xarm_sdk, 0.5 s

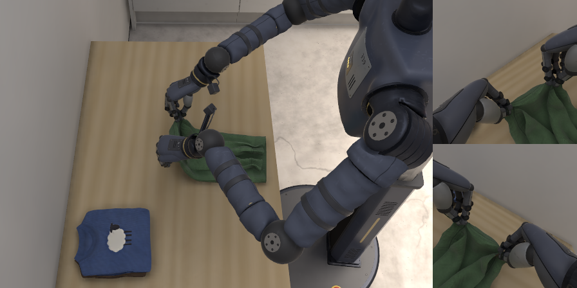R 545 -88 110, 1 25 -97, 98 17 6, 0, tips 13 41 125, 21 51 126, 3 53 127, -12 47 122, -28 49 110. L 547 42 113, 4 -25 -97, -99 9 -6, 0, tips 14 -42 125, 22 -47 125, 4 -54 127, -13 -47 122, -28 -49 110. Base. Camera 407 781 1327, 1 -54 -84, -100 -9 4
right.set_servo_cartesian([545.3, -87.7, 109.7, 176.7, -14.1, 100.8])
right.set_gripper_position(0)
right.move_thumb(13.4, 41.0, 124.8)
right.move_index(21.4, 51.4, 126.0)
right.move_middle(2.9, 53.4, 127.1)
right.move_ring(-12.3, 46.8, 121.6)
right.move_little(-27.9, 48.8, 109.6)
left.set_servo_cartesian([547.3, 41.6, 113.3, -176.2, -14.1, -96.3])
left.set_gripper_position(0)
left.move_thumb(13.5, -41.7, 124.7)
left.move_index(22.0, -47.3, 124.7)
left.move_middle(4.2, -54.2, 126.8)
left.move_ring(-12.6, -47.3, 121.6)
left.move_little(-27.9, -49.0, 109.7)
base.move(0.0, 0.0, 0.0)

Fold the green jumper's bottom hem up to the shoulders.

right.set_servo_cartesian([512.1, -88.8, 135.0, 173.8, -14.2, 100.9])
right.move_thumb(16.2, 57.9, 118.7)
right.move_index(20.1, 40.7, 121.8)
right.move_middle(4.0, 45.7, 123.6)
right.move_little(-27.7, 49.6, 109.6)
left.set_servo_cartesian([510.6, 39.9, 140.1, -173.5, -14.7, -96.5])
left.move_thumb(16.2, -57.0, 119.3)
left.move_index(20.3, -39.4, 121.3)
left.move_middle(4.7, -46.9, 123.3)
left.move_ring(-12.6, -47.2, 121.6)
